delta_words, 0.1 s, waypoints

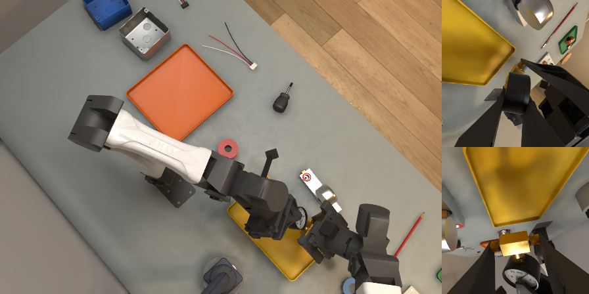R 204 1068 40, -61 68 39, -58 -6 -81, 59. L 162 1026 75, 58 66 -47, 73 -68 -6, 26. Camera 1970, 0 98 22, 100 0 0

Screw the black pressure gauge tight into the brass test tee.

R right 0 cw 1 close 10 L left 2 down 4 tipnear 6 ccw 7 tipleft 5 open 47
